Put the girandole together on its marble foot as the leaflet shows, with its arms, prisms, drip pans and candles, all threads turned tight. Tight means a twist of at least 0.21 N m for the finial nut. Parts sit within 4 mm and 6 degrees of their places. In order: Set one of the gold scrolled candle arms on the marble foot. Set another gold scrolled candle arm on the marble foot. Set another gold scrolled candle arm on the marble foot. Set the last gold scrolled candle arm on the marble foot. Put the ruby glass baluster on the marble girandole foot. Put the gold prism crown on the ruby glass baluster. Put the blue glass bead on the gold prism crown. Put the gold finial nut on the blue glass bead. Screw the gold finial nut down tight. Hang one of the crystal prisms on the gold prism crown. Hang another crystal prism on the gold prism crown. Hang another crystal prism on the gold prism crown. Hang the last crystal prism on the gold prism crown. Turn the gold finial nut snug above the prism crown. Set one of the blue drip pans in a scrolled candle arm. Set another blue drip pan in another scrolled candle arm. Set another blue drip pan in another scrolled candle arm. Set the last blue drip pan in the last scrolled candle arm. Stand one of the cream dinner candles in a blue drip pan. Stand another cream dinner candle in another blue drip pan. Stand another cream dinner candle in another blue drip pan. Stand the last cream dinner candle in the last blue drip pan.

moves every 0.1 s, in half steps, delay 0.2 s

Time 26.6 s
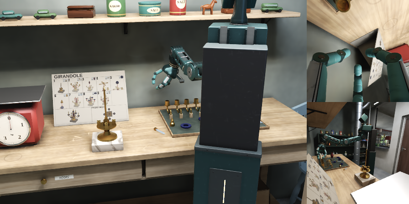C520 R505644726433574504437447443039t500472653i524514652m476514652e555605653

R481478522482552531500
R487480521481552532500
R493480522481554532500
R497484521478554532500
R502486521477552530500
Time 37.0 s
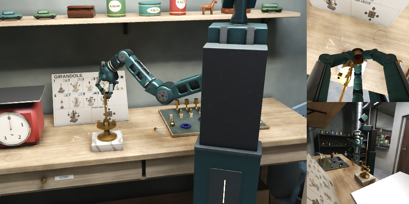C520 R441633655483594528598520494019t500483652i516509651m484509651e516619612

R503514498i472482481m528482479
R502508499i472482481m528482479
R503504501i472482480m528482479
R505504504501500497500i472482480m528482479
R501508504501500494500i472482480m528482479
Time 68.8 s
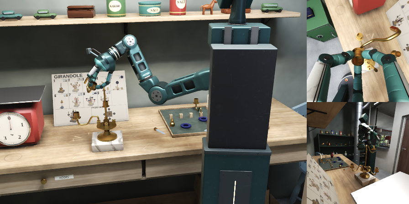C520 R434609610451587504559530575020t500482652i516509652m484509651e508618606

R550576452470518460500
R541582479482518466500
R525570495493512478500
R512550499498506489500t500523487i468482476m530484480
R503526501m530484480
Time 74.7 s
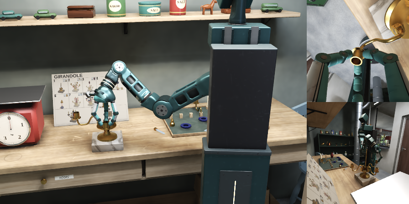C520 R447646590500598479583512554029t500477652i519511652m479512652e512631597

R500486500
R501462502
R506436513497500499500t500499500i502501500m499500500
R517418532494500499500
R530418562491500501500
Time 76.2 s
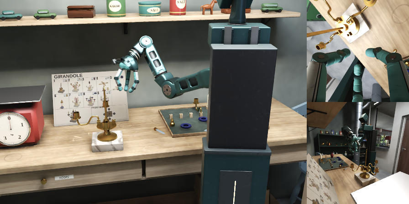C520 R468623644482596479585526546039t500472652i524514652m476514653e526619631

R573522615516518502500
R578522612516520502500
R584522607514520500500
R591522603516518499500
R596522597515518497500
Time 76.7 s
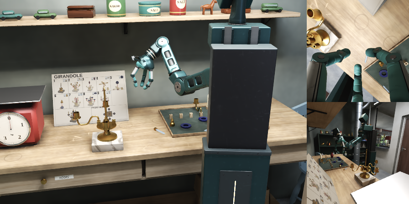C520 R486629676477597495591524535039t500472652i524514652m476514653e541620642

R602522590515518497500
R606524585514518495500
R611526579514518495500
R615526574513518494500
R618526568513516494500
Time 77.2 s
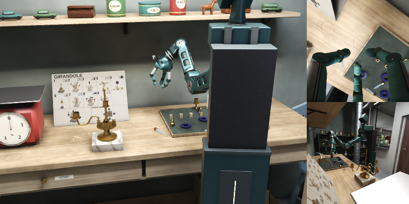C520 R512635702479597511596518522039t500472652i524514652m476514653e557621648

R620530564513516491500
R620536556512516492500
R621542551512516492500
R611550543510514493500
R593560534507510493500
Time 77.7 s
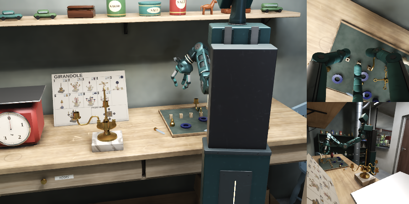C520 R547644721488596525599510507039t500472652i524514652m476514653e576623650

R562564524506506494500
R529556514503504498500
R507538507502502499500
hold
hold
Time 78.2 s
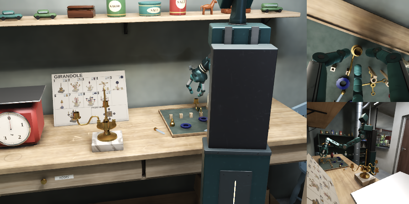C520 R565658728494595530600506501039t500472652i524514652m476514653e583626649

R500500500
hold
R500512500
R499530503
R499540506
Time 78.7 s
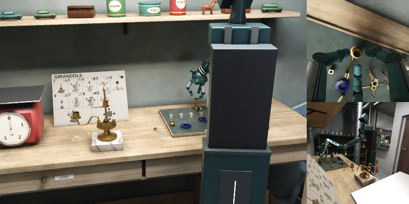C520 R565660728494595531600506500039t500472652i524514652m476514653e583627648

R499538506
R499528503502498499500
hold
R500502500500500500500
hold
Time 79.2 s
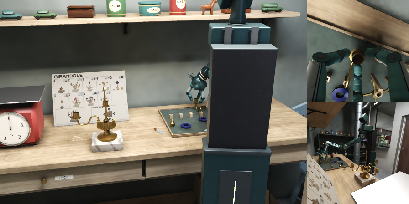C520 R565669730495595531600505501039t500472652i524514652m476514653e583628647

Rt500504500i496497500m505497500
hold
Rt500504500i496497500m505497499
Rt500504500i496497500m505497499
Rt500504500i496497500m505497500
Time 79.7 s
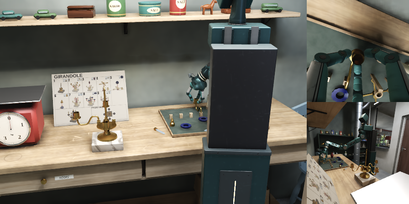C520 R565669730495595531600505501030t500476652i521512653m481511653e583628647

Rt500504500i495497500m501500500
Rt500499500i498499500m499500500
Rt500509496i488493493m513492493
Rt500517492i479488487m524486486
Rt500519491i477487486m525486485
hold
Rm523487486
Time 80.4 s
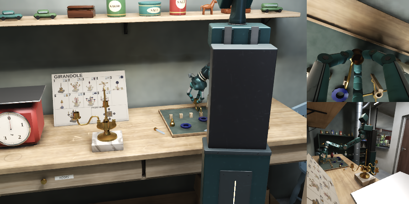C520 R565669729495595531600505501021t500480652i516509652m484509652e583628647

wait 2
R499500503494500499500
R498498504485500496500
R499496506478500496500
R500496507475500495500
R501492504481500496500t500521489i475485483m527484482
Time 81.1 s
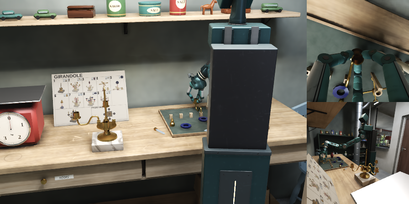C520 R565669730497598521600503500020t500480652i515509652m484509652e582620652

R498488501t500524486i473484480m530482478
R498486501497500499500t500525485i472483479m531482477
R500486500t500522487i474485482m528483480
R500486500t500520490i477487485m525485483
R501490497t500517492i480488488m522486486
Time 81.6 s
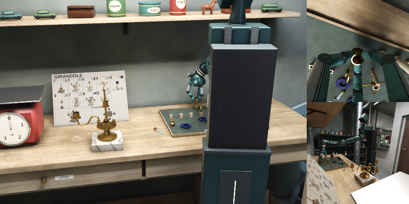C520 R565666730498599512600502500020t500481651i515509651m484509652e581609657

R501488497503500501500m522486486
R501488497m522486486
R501488497504500502500t500518491m522486486
R502486499506500501500t500519490i478487486m523485485
R502488499t500521489i476486484m526483482
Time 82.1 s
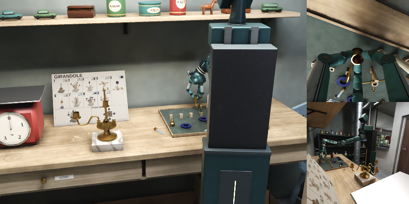C520 R565663730498599514600502500020t500480652i515509651m484509652e581611656

R500488500t500524487i473484481m529482479
R500490500503500501500t500525485i472483479m530481477
Rm530481477
R501498497500500500500t500525486m530481478
Rm530481477
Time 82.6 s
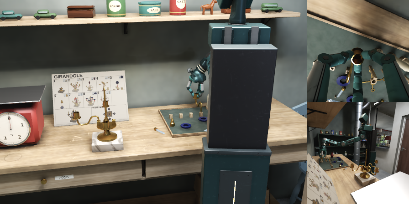C520 R565660730497598517600503500019t500481651i515509651m484509652e582615655

R500500500m530481477
Rm530481477
Rm530481477
R500496500m529481477
R500486500m529481477e500486500
R500470500m529481477e500470500
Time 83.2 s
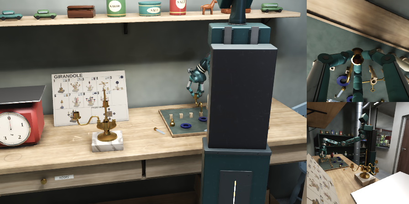C520 R565661730497599517600503500019t500481651i515509651m484509652e582614655

R500456500m529480477e500458500
R499448498m529480478e501454502
R499448498m529480478e500454500
R500452500m529480478e500454500
R500458500m529480477e500456500
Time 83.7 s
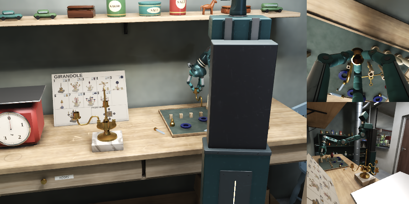C520 R565649730497599517600503500019t500481651i515509651m484509652e582604655

R500458500i472483480m529480477e500456500
R502454499m529480477e500456500
R502456499m529480478e500456500
R500458500m529480478e500456500
R500464500m529480477e500458500
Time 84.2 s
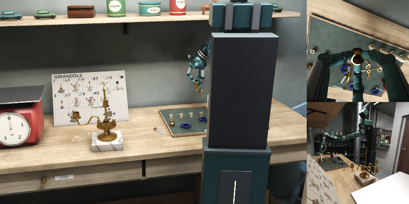C520 R565638730497599517600503500019t500481651i515509651m484509652e582595655

R500474500m529480477e499466498
Rm529480477
Rm529480477
Ri472483480m529480477
Ri472483480m529480477
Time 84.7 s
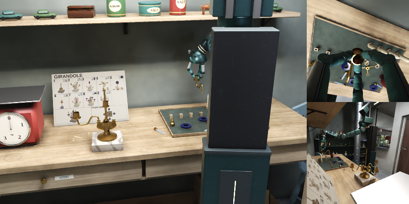C520 R565633730498599517600503500019t500481651i515509651m484509652e582586655

Ri472483480m529480477
R494500499502496499500i472483480m529480477
R481504501507488496500i472483480m529480477
R462510504510476491500i472483480m529480477
R441512506517464486500i472483480m529479477
R425510507524454482500i472483480m529479477
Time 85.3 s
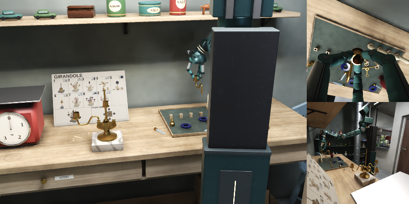C520 R563633730499598520600500506019t500481651i515509651m484509652e579587655

R415508507527450482500i472483480m529479477
R413502503527450482500i472483480m529479477
R411500500528448484500i472483480m529479477
R408498497526448485500i472483480m529479477
R408496492526448485500i472483480m529479477
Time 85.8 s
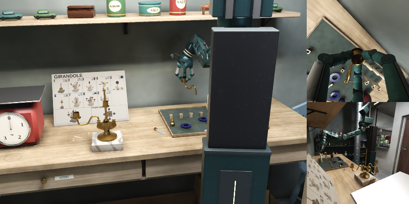C520 R542635732501591541587479544019t500481651i515509651m484509652e566590652

R405496487524448486500i472483480m529479477
R403494481524446486500i472483480m529479477
R401492478524446486500i472483480m529479477
R402492472524446486500i472483480m529479477
R402492465523446487500t499525486i472483480m529479477
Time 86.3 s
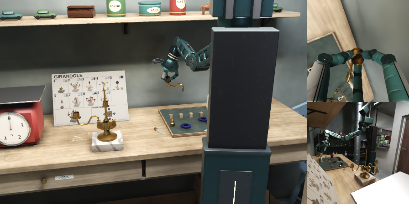C520 R516634730488580559553456572019t500481651i515509651m484509652e553593647

R402494458523446487500t499525486i473483480m529479477
R407494454521448488500i473483480m529479477
R417494455519452489500i473483480m529479477
R429494459516458492500i473483480m529479477
R447496468513470494500i473483480m529479477
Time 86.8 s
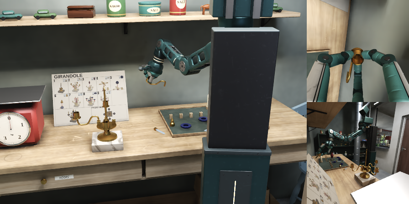C520 R490632720466570563510436576019t500481651i515509651m484509652e542595640

R468498478508480494500i473483480m529479477
R485500488503490498500i473483480m529479477
Ri473483480m529479477
Ri473483481m529479477
Ri473483481m529479477
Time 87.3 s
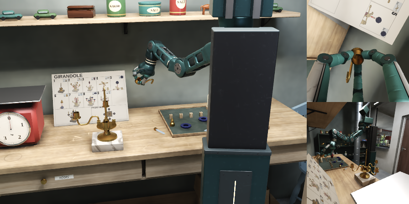C520 R479632714457567560491430571019t500481651i515509651m484509652e538596638

Ri473483481m529479477 B500500498
Ri473483481m529479477 B500500490
Rt499525485i473483481m529479477 B500500476
R504498502t499525485i473483481m529478477 B500500460
Rt499525485i473483481m529478477 B500500447
Rt499525486i473483481m529478477 B500500437
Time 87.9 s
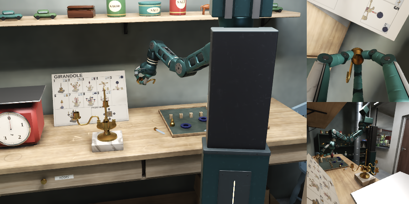C520 R486632718460567562495430571019t500481651i515509651m484509652e544596640

R504500499i473483481m529478477 B500500430
Rt499525486i473483481m529478477 B500500426
R502498499t499525486i473483481m529478477 B500500426
Rt499525486i473483481m529478477 B500500431
Rt499525486i473483481m529478477 B500500438
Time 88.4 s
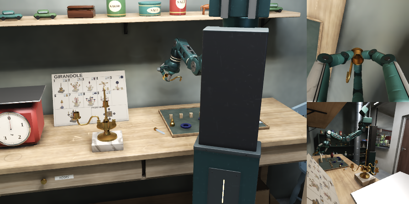C520 R525632734474567570510430571019t500481651i515509651m484509652e561596645

Rt499525486i473483481m529478477 B500500448
R497500499t499525486i473483481m529478477 B500500460
Rt499525486i473483481m529478477 B500500476
R494500499t499525486i473483482m529478477 B500500491
Rt499525486i474483482m529478477
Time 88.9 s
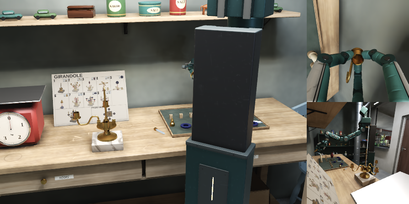C520 R565632741490567574526430567019t500481651i515509651m484509652e582596647

Ri473483481m529478476
Ri473483481m528478477
R500498500i473483481m528478477
Ri473483481m528478477
Rt499525485i473483481m528478476
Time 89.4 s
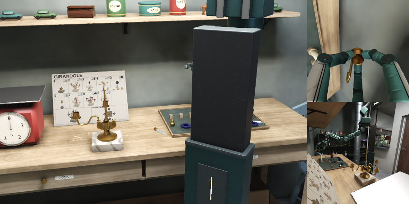C520 R566632741490567574526430567019t500481651i515509652m484509652e582596647

Rt499525485i473483481m528478476
Rt499525486i473483481m528478477
Rt499525486i473483481m528478477
Rt499525486i473483481m528478477
R488500496501492497500t499525486i474483481m528478477
R466500492502482492500t499525485i474483481m528478476
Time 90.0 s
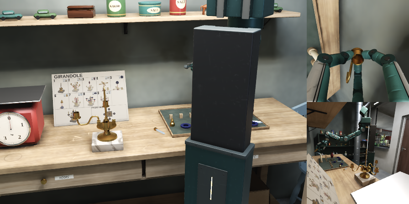C520 R566632741490567574526430567019t500481651i515509652m484509652e582596647

R436500483503468486500t499525485i474483481m528478476
R411502476505454482500t499525486i474483482m528478477
R397504468504446481500t499525486i474483482m528478477
R393504463504442478500t499525486i474483482m528478477
R396502457504442478500t499525485i474483481m528478476
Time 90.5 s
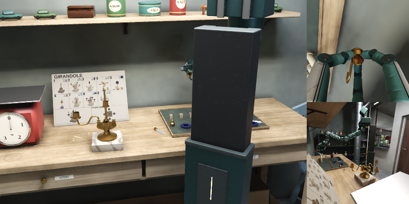C520 R553632738480567572505428569019t500481651i515509652m484509652e576596646

R399504450503442479500t499525485i474483481m528478476
R401502446503442479500t499525486i474483482m528478477
R406502443504442481500t499525486i474483482m528478477
R409502441504442481500t499525486i474483482m528478477
R414500437505442479500t499525486i474483482m528478477
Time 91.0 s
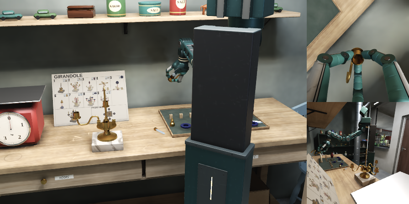C520 R523633725457572555452430553019t500481651i515509652m484509652e561595642

R416498433505442479500t499525486i474483482m528478477
R421498430504442481500t499525486i474483482m528478477
R427496431504442481500t499525486i474483482m528478477
R432496428504442478500t499525486i474483482m528478477
R437494424504442478500i474483482m528478477
